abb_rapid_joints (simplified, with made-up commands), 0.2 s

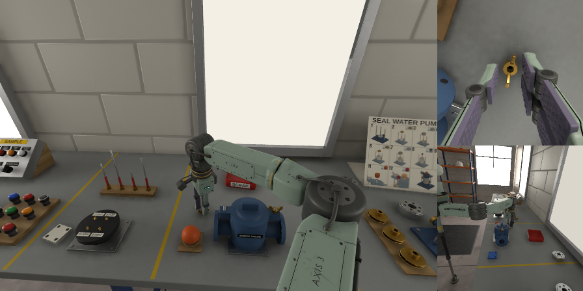R joints 37 99 -91 93 -81 88 -64, 761 93 834, 0 0 -100, 86 50 0, 26. Torso joints 610. Base. Camera 247 6 1367, 88 6 -48, 6 -100 0
MoveAbsJ [37.1,99.3,-91.3,93.3,-80.5,88.1,-64.2], v10, fine, tool0;
g_MoveTo 26.2;
Set_torso [610.4];
Set_base [0.0,0.0,0.0];

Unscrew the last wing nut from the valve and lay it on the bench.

MoveAbsJ [37.0,102.4,-88.3,91.8,-77.2,91.3,-64.2], v300, fine, tool0;
g_MoveTo 37.3;
